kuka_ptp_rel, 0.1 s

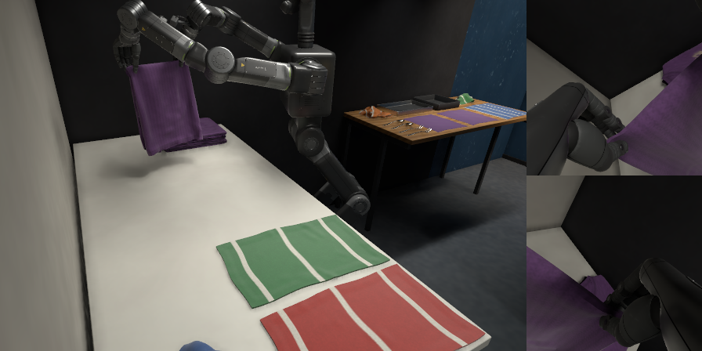R joints 121 5 -93 78 78 -112 107, 509 -22 1214, 8 -7 -99, 72 -69 10, 3, tips 16 29 124, 22 47 125, 2 46 125, -12 47 122, -28 49 109. L joints 97 8 -32 32 69 -91 -39, 652 106 1214, 5 -9 -100, -50 86 -10, 5, tips 14 -29 124, 21 -49 125, 4 -48 126, -12 -47 122, -27 -49 110. Torso joints 319. Base. Camera 322 1452 1442, -10 -89 -45, -99 10 2

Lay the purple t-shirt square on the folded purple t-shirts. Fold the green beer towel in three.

R: PTP_REL {A1 0.38, A2 0.57, A3 -1.08, A4 0.16, A5 0.05, A6 1.44, A7 -1.01}
R: GRIP(0.0)
L: PTP_REL {A1 -0.63, A2 0.20, A3 -0.03, A4 1.13, A5 -0.33, A6 0.80, A7 1.33}
L: GRIP(0.0)
SET_torso({t1 0.9})
